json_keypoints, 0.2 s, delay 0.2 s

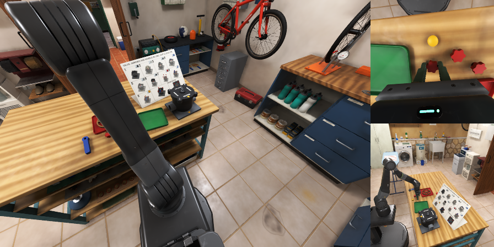R 462 111 24, 0 0 -100, -15 99 0, 30. Base. Camera -95 -28 586, 62 -24 -74, -36 -93 0
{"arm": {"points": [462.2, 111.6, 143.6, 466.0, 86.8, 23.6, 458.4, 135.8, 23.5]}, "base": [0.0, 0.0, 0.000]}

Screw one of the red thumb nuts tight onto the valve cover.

{"arm": {"points": [463.2, 84.9, 186.3, 470.9, 66.2, 66.4, 455.3, 102.6, 66.2]}, "base": [0.1, 0.2, 0.000]}
